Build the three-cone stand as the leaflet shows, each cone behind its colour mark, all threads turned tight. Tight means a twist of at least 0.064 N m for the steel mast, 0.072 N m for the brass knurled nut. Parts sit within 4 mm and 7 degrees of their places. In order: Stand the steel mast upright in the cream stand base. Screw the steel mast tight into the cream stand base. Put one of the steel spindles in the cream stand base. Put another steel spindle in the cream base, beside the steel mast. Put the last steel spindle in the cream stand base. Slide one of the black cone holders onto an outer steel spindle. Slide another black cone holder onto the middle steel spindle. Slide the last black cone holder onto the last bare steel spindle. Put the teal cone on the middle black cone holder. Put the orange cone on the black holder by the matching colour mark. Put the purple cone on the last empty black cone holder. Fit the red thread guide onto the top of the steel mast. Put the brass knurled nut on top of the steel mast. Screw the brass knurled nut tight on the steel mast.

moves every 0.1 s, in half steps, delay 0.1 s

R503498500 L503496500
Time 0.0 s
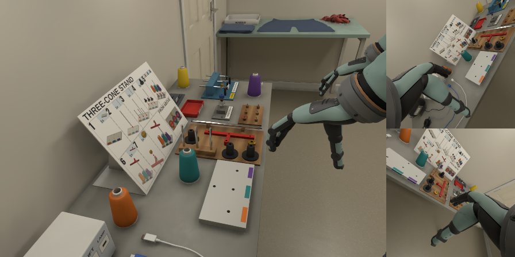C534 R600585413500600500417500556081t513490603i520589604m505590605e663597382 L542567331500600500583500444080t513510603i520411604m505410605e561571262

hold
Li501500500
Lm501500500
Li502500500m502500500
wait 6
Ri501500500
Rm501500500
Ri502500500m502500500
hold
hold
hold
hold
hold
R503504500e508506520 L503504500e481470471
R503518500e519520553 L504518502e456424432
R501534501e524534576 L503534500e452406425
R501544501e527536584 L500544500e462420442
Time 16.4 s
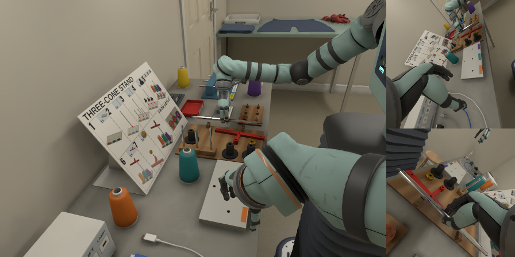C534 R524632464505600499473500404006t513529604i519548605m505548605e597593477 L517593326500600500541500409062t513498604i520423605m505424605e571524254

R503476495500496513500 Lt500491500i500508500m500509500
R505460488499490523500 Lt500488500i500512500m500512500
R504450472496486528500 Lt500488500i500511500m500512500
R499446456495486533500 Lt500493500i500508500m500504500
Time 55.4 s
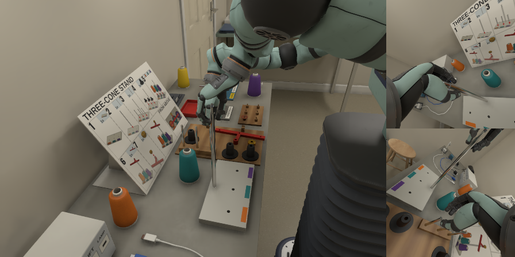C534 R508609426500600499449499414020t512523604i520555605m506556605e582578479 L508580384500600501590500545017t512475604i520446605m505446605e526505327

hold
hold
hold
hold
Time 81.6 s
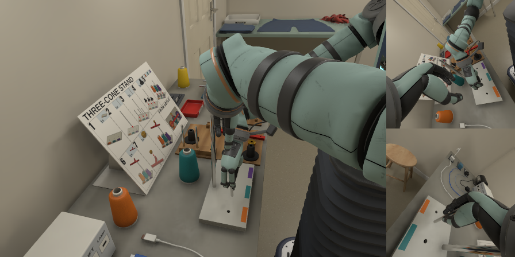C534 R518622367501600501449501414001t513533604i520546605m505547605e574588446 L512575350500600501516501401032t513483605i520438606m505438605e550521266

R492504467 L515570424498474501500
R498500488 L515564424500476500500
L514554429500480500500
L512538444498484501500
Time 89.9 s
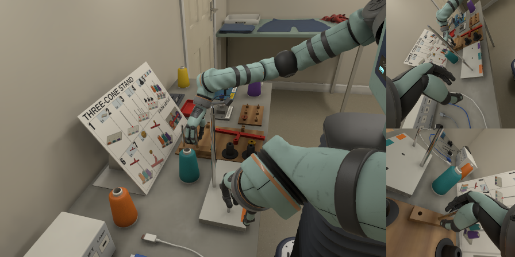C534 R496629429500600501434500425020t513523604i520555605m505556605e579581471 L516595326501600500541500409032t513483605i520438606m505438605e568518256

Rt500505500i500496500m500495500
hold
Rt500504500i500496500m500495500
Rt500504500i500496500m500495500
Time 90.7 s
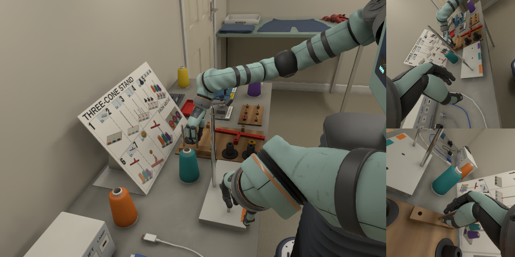C534 R496629429500600501434500425003t513531605i520548605m505546605e579581471 L516595326501600500541500409032t513483605i520438606m505438605e568518256

Rt500501500i500498500m500498500
Rt500503498m500500499
hold
R502494501t500506498i499497499m500498499
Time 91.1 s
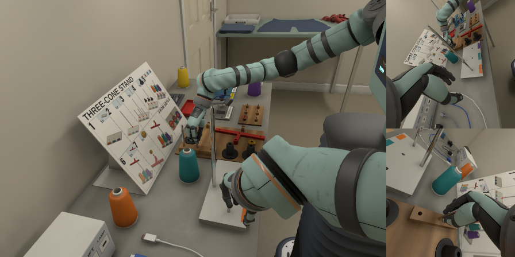C534 R496629429500600501434500425001t513532604i520547606m505544605e579581471 L516595326501600500541500409032t513483605i520438606m505438605e568518256

R502476501t500505499
R504460501
R508462493
R516472483
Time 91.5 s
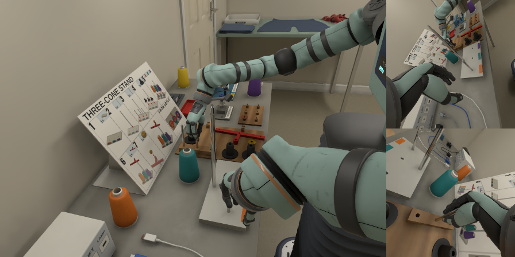C534 R496624429500600501434500425000t513533604i520547606m505543605e578580472 L516595326501600500541500409032t513483605i520438606m505438605e568518256

R528476469
R541476450
R556478435498498501500
R563480425
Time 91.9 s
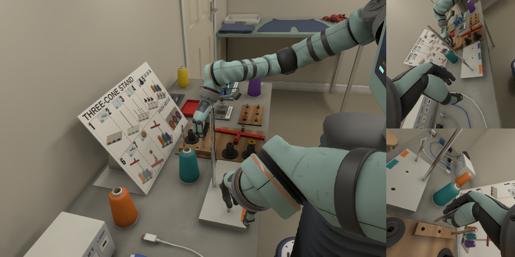C534 R503619420500600501434500425000t513533604i520547606m505543605e580580474 L516595326501600500541500409032t513483605i520438606m505438605e568518256

R566484420
R566490420e506522479
R563498418e503526470
R556508416e499526461
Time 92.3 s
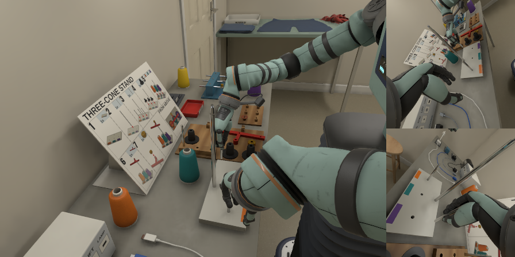C534 R517617402499600500434500425000t513533604i520547606m505543605e582584472 L516594326501600500541500409032t513483605i520438606m505438605e568518256

R536518418e493524450
R516524422498498499500e489520443
R500520439
R494510458
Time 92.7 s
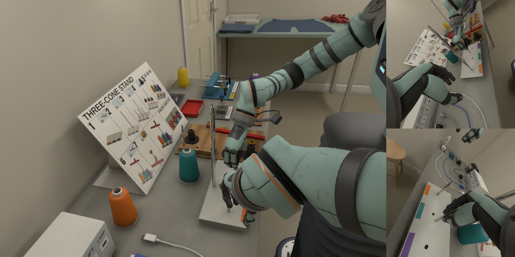C534 R523622384500600500435500424000t513533604i520547606m505543605e581589462 L516595326501600500541500409032t513483605i520438606m505438605e568518256

R496502478
Rt501503500i499496499 L503496503
hold
hold
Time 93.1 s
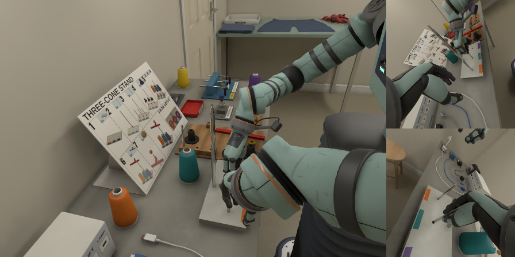C534 R522623380500600499435500424000t513533605i520547606m505543605e579590457 L516595326501600500541500409032t513483605i520438606m505438605e568518256

R501506502
R500516500t501504498m501500500
R500512500
R502506501
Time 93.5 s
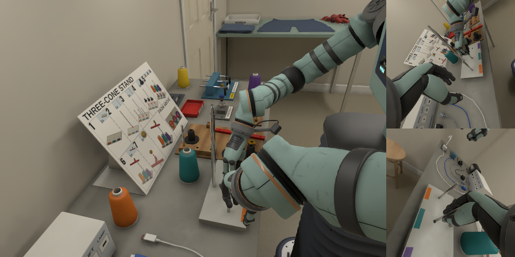C534 R521625380500600499435500424000t513533605i520547606m505543605e580591456 L516595326501600500541500409032t513483605i520438606m505438605e568518256

R503504503
R503504503
hold
hold
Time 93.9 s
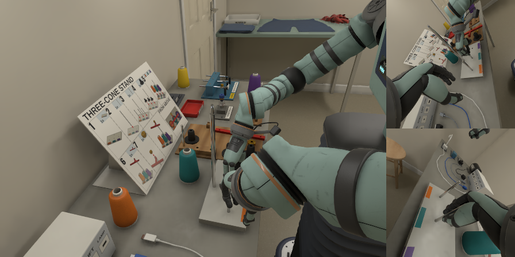C534 R521627380500600499435500424000t513533604i520547606m506543605e580591456 L516595326501600500541500409032t513483605i520438606m505438605e568518256

hold
R503502503494500502500
R504508505492500502500
R504510505492500502500
R503508503
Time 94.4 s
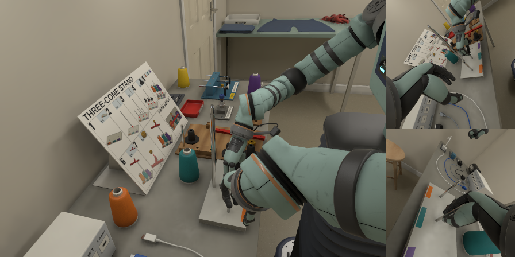C534 R521628381499600496435497424000t513533604i520547606m506543605e582593457 L516595326501600500541500409032t513483605i520438606m505438605e568518256

R502504501
hold
hold
hold
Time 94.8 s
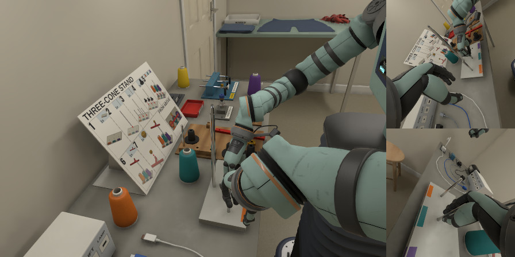C534 R521630381499600494435495424000t513533604i520547606m506543605e583593458 L516594326501600500541500409032t513483605i520438606m505438605e568518256

Rt500502500i500498499
Rt500499500i500499500
Ri500501500m500501500
Rt500498500i499502500m500502500
Rt500498500i500503500m500503500
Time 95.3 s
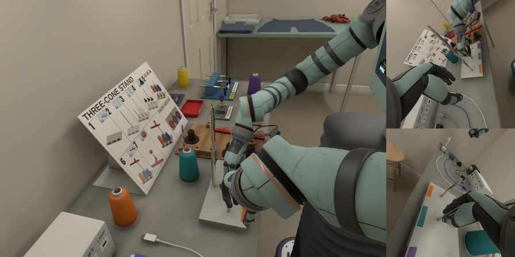C534 R521630381499600494435495424000t513532605i521547606m506542605e583593458 L516595326501600500541500409032t513483605i520438606m505438605e568518256

Rt500497500i500503500m500504501
Rt500492500i500508499m500512500
Rt500493500m500511500
Ri500505500
